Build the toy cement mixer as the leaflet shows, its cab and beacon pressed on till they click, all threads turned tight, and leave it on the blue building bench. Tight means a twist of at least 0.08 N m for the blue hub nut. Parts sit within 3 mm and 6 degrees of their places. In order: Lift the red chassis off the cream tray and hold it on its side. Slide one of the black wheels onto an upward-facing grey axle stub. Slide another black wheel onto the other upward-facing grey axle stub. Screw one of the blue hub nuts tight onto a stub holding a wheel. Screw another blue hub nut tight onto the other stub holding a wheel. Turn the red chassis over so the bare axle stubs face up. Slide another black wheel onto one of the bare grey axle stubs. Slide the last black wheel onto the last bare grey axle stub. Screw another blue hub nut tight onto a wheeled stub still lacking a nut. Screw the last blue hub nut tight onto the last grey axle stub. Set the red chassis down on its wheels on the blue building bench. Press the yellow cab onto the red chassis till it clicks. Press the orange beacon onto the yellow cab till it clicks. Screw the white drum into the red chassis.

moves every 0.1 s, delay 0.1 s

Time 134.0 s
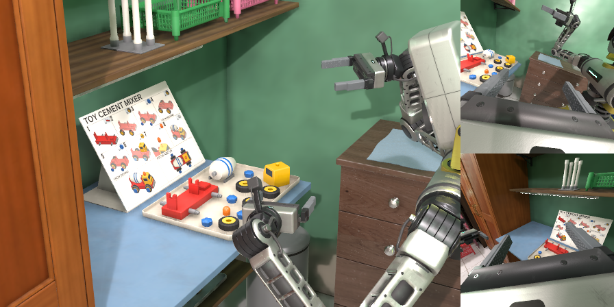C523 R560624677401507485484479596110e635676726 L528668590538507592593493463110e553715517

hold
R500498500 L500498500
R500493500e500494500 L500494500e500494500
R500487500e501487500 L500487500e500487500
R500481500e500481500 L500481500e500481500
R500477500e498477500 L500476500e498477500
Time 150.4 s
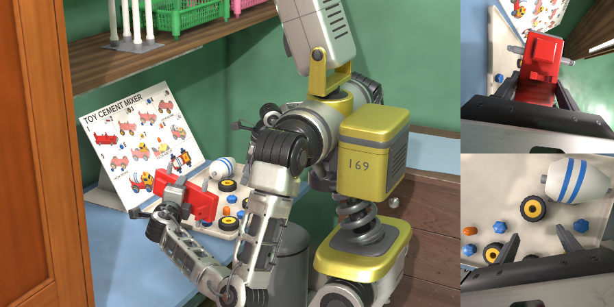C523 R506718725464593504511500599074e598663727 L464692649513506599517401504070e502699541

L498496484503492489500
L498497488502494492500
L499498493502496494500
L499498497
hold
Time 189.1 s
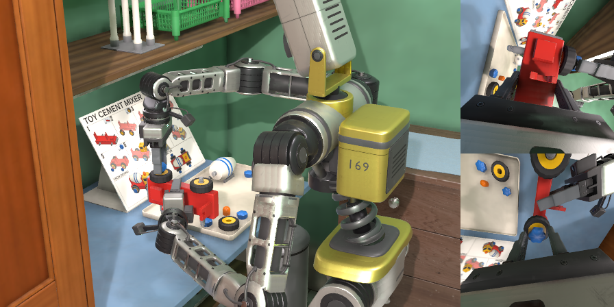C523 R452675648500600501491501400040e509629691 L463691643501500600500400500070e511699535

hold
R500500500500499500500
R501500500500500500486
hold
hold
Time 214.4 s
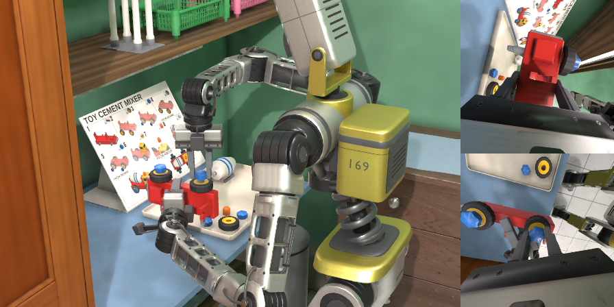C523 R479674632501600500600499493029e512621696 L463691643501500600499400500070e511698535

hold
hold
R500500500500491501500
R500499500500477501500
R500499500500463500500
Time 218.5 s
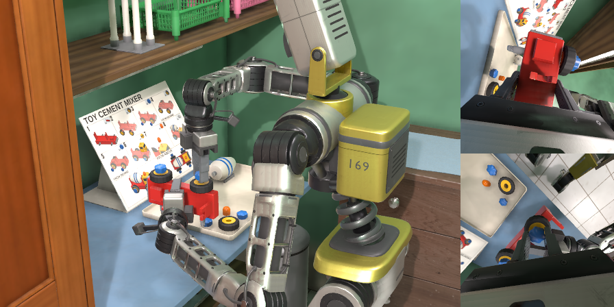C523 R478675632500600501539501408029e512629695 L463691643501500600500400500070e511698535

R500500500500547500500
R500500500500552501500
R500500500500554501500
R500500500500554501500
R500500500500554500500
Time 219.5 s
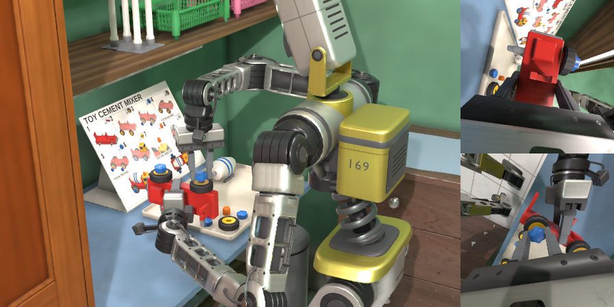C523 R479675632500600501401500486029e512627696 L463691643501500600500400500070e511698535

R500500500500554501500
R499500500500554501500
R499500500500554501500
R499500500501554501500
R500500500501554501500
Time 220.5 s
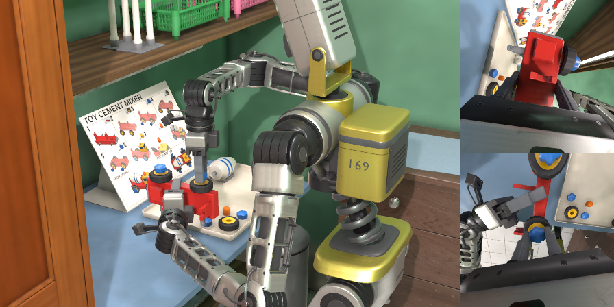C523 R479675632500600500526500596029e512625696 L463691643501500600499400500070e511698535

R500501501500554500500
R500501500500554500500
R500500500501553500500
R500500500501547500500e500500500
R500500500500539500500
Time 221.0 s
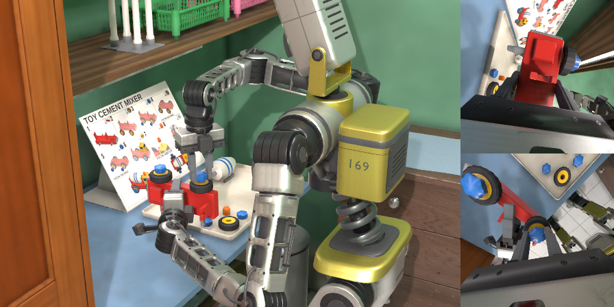C523 R479675632500600500595500531029e512622696 L463691643501500600499400500070e511698535

R500500500500525500500
R500500500
R500500500500502500500
hold
R500500500500500500511
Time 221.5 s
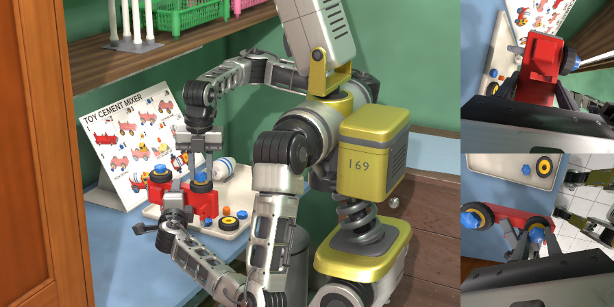C523 R478675632500600501600500493029e512623696 L463691643501500600500400500070e511698535

hold
hold
hold
hold
R500500500500490500500
R500500500500477500500
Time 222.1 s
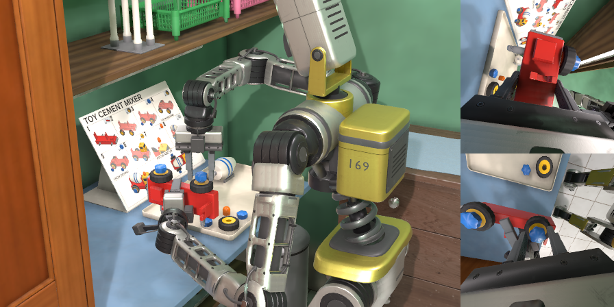C523 R478675632500600501600500494040e512623696 L463691643501500600500400500070e511698535

R500500500500464500500
R500500500500453500500
R500500500500448500500
R500500500500447499500
R501500500500446499500
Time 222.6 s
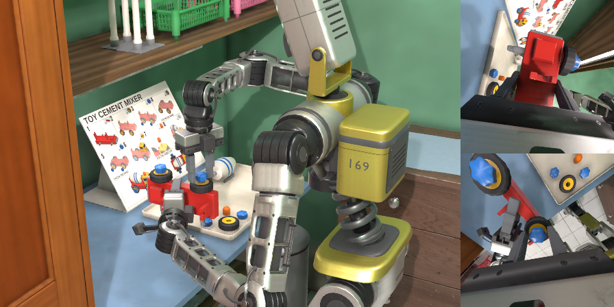C523 R478675632500600500576500565040e512624696 L463691643501500600500400500070e511698535

R501500500500446500500
R500500500500446500500
R500500500500446500500
R500500500500446500500
R500500500500446500500
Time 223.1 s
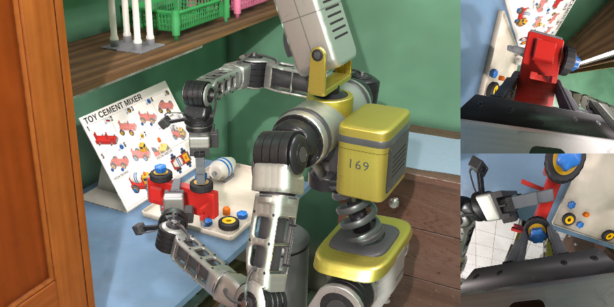C523 R479676632500600501486499599040e512626696 L463691643501500600500400500070e511698535

R500500500500446500500
R500500500500446500500
R500500500500446500500
R500500500500446499500
R500500500500446499500
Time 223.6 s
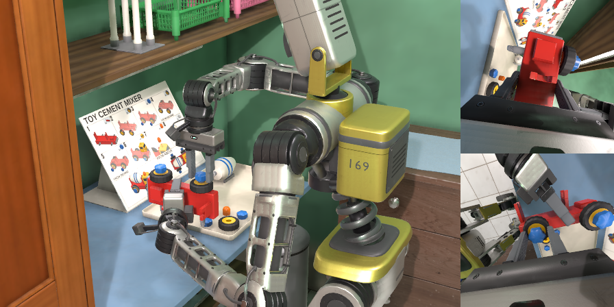C523 R478676632500600500410499543040e512627696 L463691643501500600500400500070e511698535

R500500500500446500500
R500500500500447500500
R500500500500447500500
R500500500500446500500
R500500500500446500500
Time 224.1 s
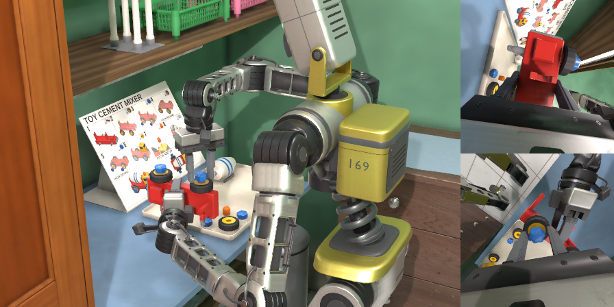C523 R478676632500600500414500448040e512628696 L463691643501500600500400500070e511698535

R500500500500446500500
R500500500500446500500
R501500500501446499500
R501500500501446499500
R500500500500453500500
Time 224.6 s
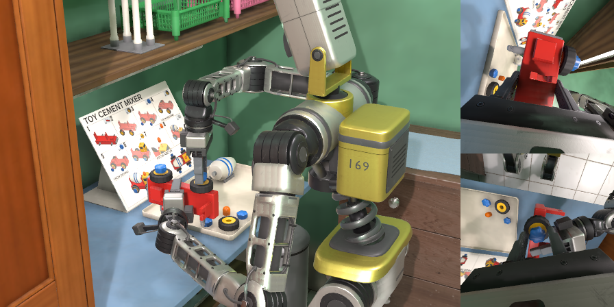C523 R479676632500600501497501400040e512629696 L463691643501500600500400500070e511698535

R500500500500462500500
R500500500500476500500
R500500499500489500500
hold
R500500500500500500486
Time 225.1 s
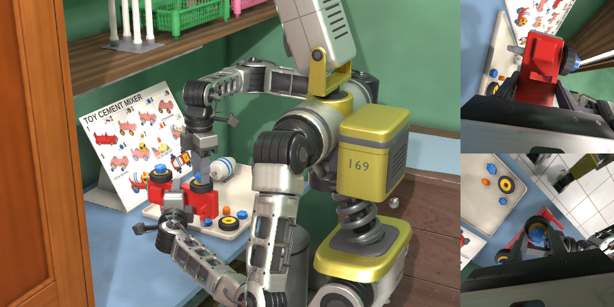C523 R478676632500600500544501410040e512629696 L463691643501500600500400500070e511698535

hold
hold
hold
R500499500500501500500
R500500500500510500495
R500500500500523500500
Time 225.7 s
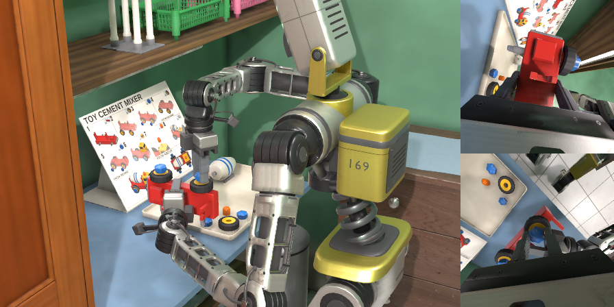C523 R478675632500600501542501409029e512629696 L463691643501500600500400500070e511698535

R500500500500536500500
R500500500500547500500
R500500500500552500500
R500500500500554501500
R500500500500554501500
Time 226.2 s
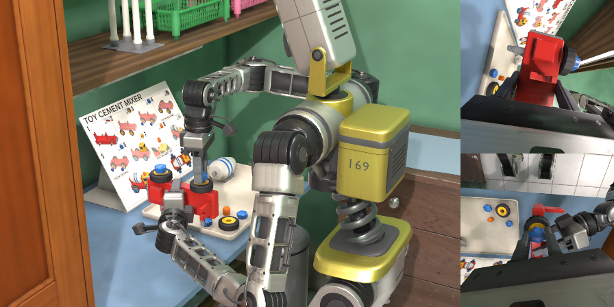C523 R478676632500600501467501406029e512628696 L463691643501500600500400500070e511698535

R500500500500554501500
R500500500499554500500
R500500500499554501500
R500500500500554501500
R500500499500554501500
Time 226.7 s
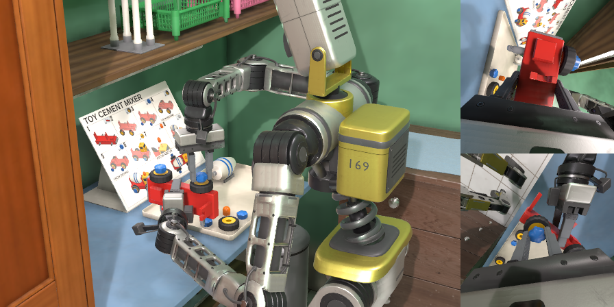C523 R479676632500600500403500476029e512628696 L463691643501500600500400500070e511698535

R500500499500554501500e500501500
R500500500500554501500
R499500500500554501500
R499500500500554501500
R499500500500554501500
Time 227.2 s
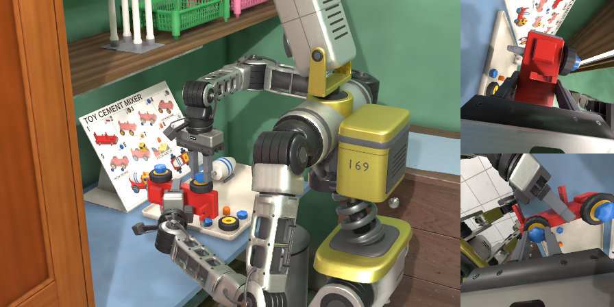C523 R479676632500600500434500575029e512627696 L463691643501500600500400500070e511699535

R500500500500554501500
R500500500501554501500
R499500500501554501500
R499500500500554500500
R499500501500554500500
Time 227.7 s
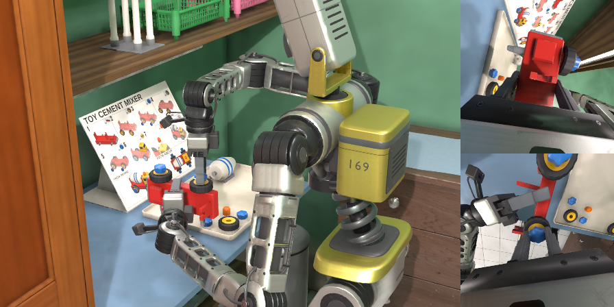C523 R479676632500600500517500599029e512626696 L463691643501499600499400499070e511699535

R500500501501554501500
R500500500501554501500
R500500500500554500500
R500500500500553500500
R500500500500547500500
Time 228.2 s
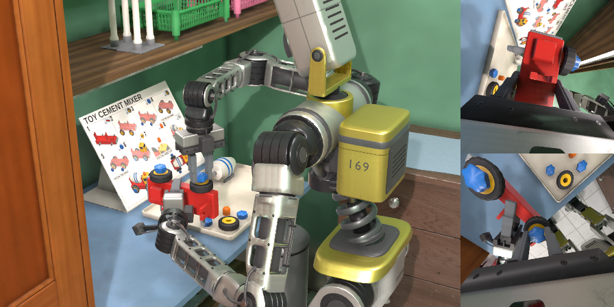C523 R479676632500600500592500540029e512624696 L463691643501500600499400500070e511698535

R500500500500539500500
R500500501500525500500
hold
R500500500500502500500
hold
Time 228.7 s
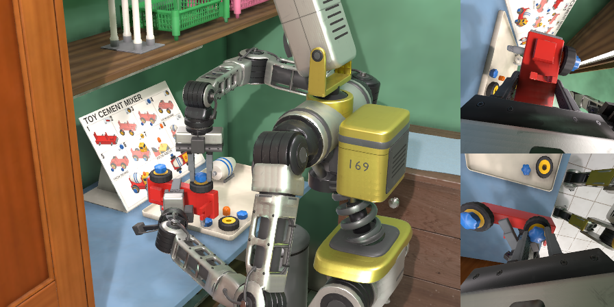C523 R479676632500600501600500493029e512622696 L463691643501500600500400500070e511698535

R500500500500500500511
hold
hold
R500500500500490500500
R500500500500477500500
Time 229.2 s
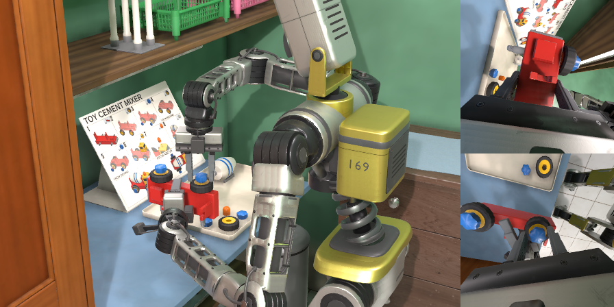C523 R478676632500600501600500494040e512622696 L463691643501500600500400500070e511698535

R500500500500464500500
R500500500500454500500
R500500500500448500500
R500500500500446500500
R500500500500446500500
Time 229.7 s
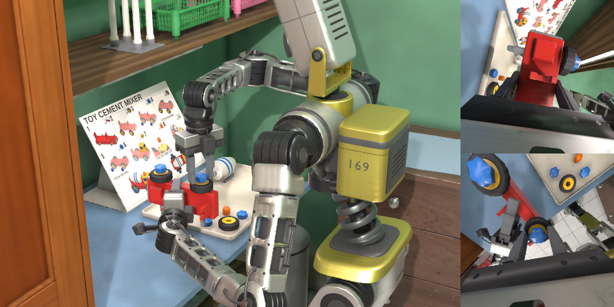C523 R478676632500600500576500565040e512624696 L463691643501500600500400500070e511698535

R500500500500446500500
R501500500501446500500
R501500500501446500500
R500500499500446499500
R500500500500446499500
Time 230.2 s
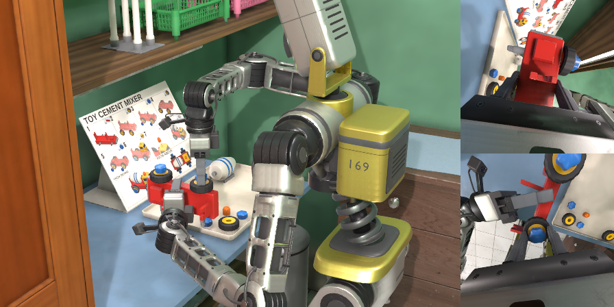C523 R479676632500600501487499599040e512625696 L463691643501500600500400500070e511698535

R500500500500447500500
R500500500500447500500
R500500500500446500500
R500500500500446500500
R500500500500446499500
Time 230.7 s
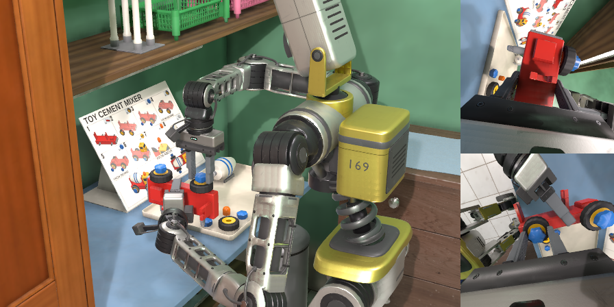C523 R478676632500600501410499543040e512627696 L463691643501500600500400500070e511698535

R500500500500446499500
R500500500500446500500
R500499500500446500500
R500499500500446500500
R500500500500447500500
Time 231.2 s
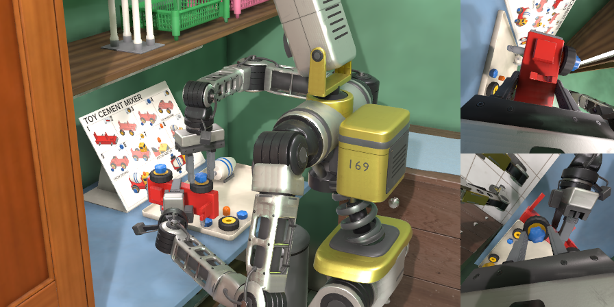C523 R478676632500600500414500448040e512628696 L463691643501500600500400500070e511698535

R500500500500447500500
R500500500500446499500
R500500500501446499500
R500500499500446500500
R500500499500452500500
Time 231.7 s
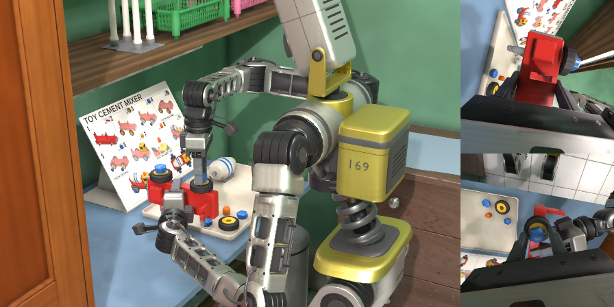C523 R478676632500600501496501400040e512629696 L463691643501500600500400500070e511698535

R501500500500462500500
R501500500500476500500
R500500500500490500500
hold
R500500500500500500487
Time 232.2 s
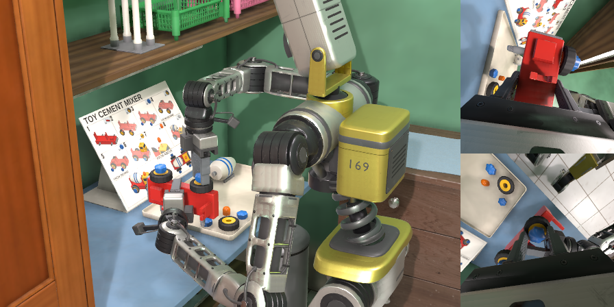C523 R478676632500600500543500410040e512629696 L463691643501500600500400500070e511698535

hold
R500500500500501500496
R500500500500510500500
R500500500500522500500
R500500500500535500500
